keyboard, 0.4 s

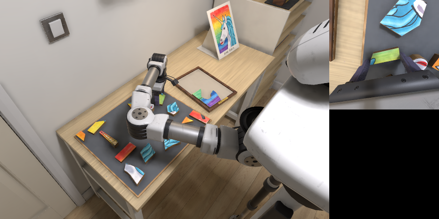R -25 815 821, 0 100 0, -25 0 -97, 84. Base. Camera 842, 0 74 67, 100 0 0

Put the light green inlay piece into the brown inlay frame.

> d3 r23 w1 e1 x10
